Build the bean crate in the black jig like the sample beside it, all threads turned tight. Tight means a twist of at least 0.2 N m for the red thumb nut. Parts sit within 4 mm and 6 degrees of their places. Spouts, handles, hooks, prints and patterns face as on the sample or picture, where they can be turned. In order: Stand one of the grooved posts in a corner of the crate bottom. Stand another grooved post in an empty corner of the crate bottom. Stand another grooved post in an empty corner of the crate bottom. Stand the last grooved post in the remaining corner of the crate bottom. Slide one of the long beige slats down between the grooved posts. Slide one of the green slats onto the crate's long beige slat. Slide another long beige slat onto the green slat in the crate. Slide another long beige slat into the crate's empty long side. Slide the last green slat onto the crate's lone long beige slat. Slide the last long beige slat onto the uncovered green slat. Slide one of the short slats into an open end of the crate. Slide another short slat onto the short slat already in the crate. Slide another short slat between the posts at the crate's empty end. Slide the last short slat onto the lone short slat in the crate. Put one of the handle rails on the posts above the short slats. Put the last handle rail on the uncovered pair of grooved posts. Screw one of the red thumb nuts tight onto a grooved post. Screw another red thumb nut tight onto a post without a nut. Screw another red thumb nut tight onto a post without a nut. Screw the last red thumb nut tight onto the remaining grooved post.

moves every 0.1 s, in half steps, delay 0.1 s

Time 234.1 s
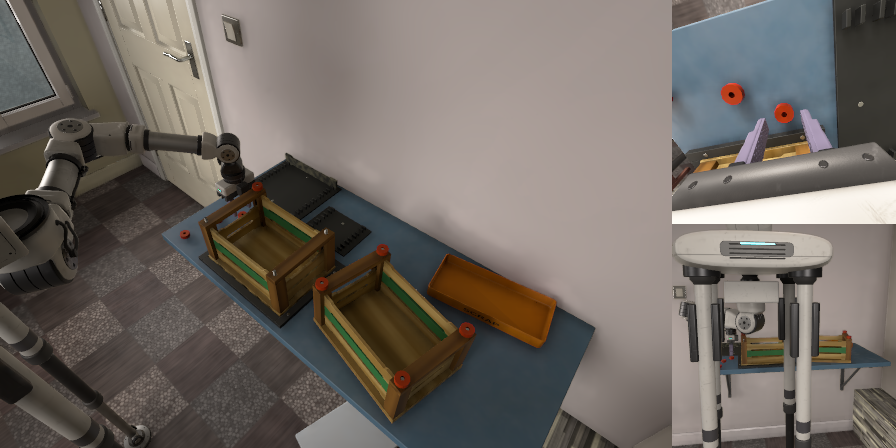C545 R423716480499600500565500576046e340637456

R501526498
R500512500
hold
hold
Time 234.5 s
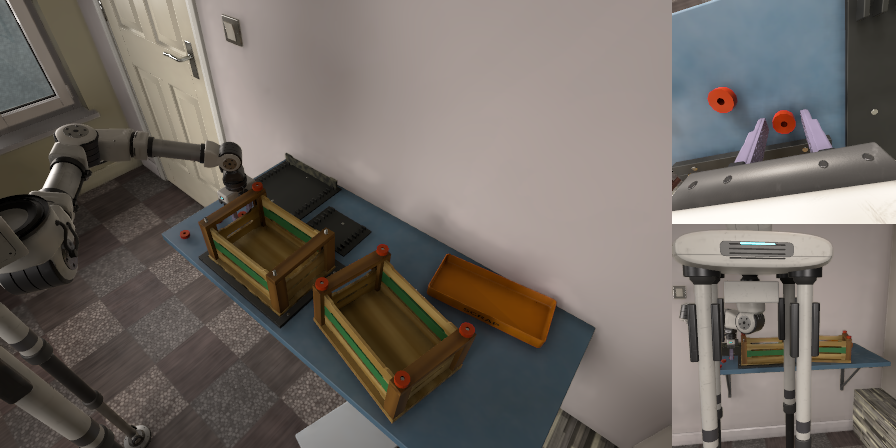C545 R424721480499600500565500576046e341638456

R500500500500500500460
R500500500500500500460
R500500500500500500460
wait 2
R500500500500500500465
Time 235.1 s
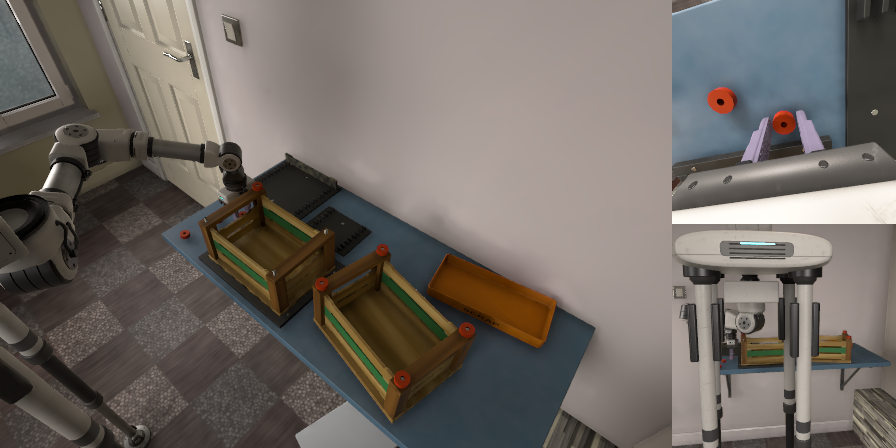C545 R424721480499600500565500576027e341638456

hold
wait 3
R500486500
R500468500
R500438500
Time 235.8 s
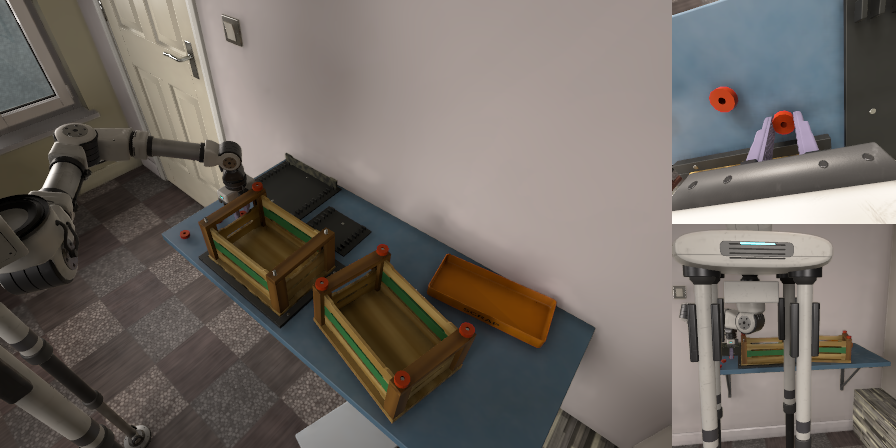C545 R424718480499600500565500576027e340637456

R501416498
R504400495
R507396495500500500500
R511394493e499454492
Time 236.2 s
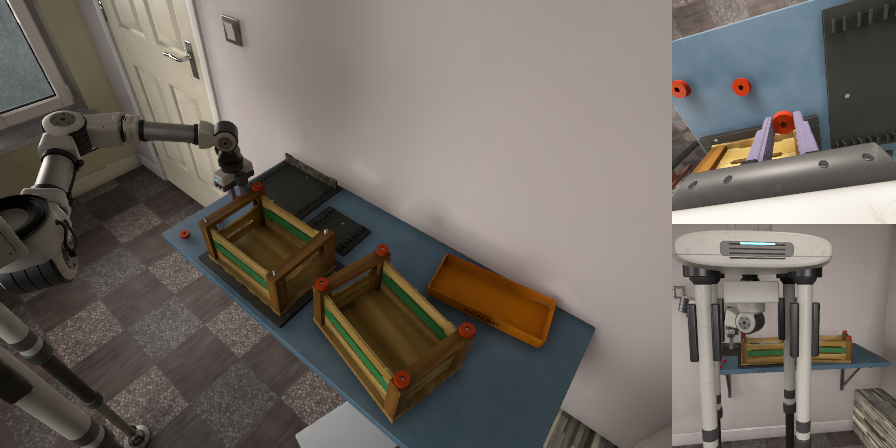C545 R424699480500600501565500576027e339626455

R515394489500498500500
R522396482
R530402476
R546420463
